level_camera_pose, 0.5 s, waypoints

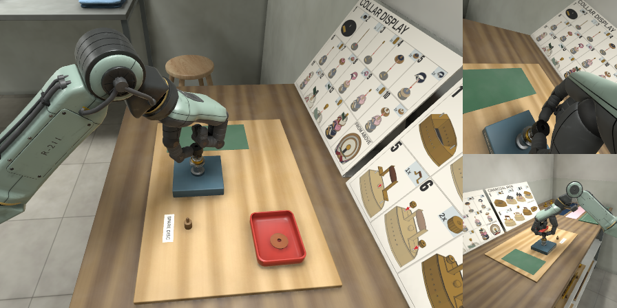R -54 397 470, 4 100 3, 77 -5 64, 9, tips 21 36 128, 25 74 129, 8 54 76, -13 51 68. Camera 480, 2 65 76, 100 -3 0
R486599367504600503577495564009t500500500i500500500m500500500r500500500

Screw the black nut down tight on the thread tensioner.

R486600367505600500600495508000t503510496i501491496
